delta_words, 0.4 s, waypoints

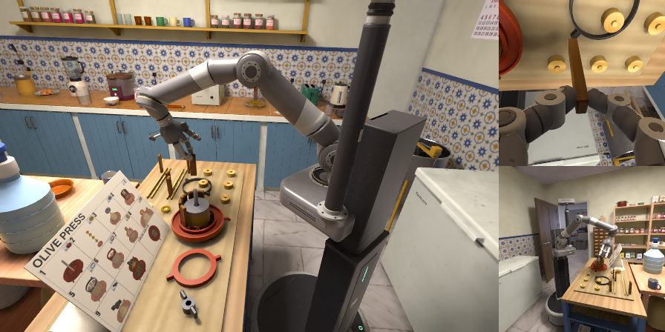R -243 504 976, 38 90 22, -6 -21 98, 6, tips 0 -16 175, 30 107 171, 0 13 177, -30 106 172. Base. Camera 758, 1 49 87, 100 -3 0

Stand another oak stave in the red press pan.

R right 50 up 29 near 78 tipnear 1 cw 27 close 6t500514494i500501499m500479490r500503497 B500500500
